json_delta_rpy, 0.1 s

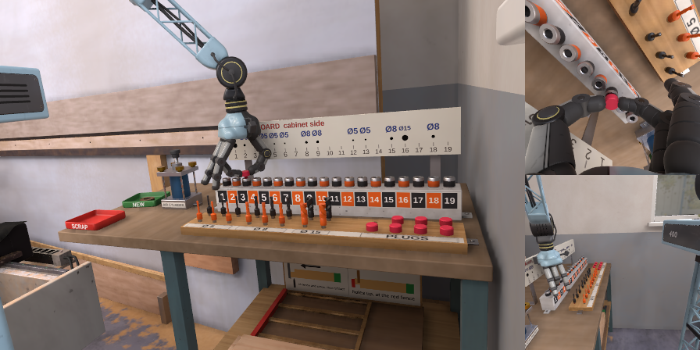R 617 -339 101, 1 -1 -100, -51 86 -2, 17, tips 0 -22 157, 30 95 176, 0 18 159, -30 108 170. Base. Camera -398 -556 311, 97 16 -20, 14 -98 -10

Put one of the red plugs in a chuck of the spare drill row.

{"arm": {"position": {"x": 0.2, "y": -0.1, "z": -1.1}, "rotation": {"roll": 0.4, "pitch": 0.1, "yaw": 0.2}, "grip": 0.01}}
